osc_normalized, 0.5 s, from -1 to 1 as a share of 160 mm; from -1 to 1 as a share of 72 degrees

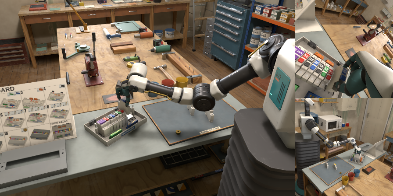R 606 -412 127, 0 -1 -100, 74 -67 0, 25, tips 15 19 124, 15 73 125, 7 45 63, -10 43 56, -22 42 51. Base. Camera 451 646 812, 2 -85 -53, -100 -2 -1

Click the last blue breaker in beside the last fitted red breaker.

[0.004, 0.012, -0.286, 0.000, 0.000, 0.000, 0.79, 0.000, 0.000, 0.000, 0.000, 0.000, 0.000, 0.000, 0.000, 0.000, 0.000, 0.000, 0.000, 0.000, 0.000, 0.000, 0.000, 0.000, 0.000]
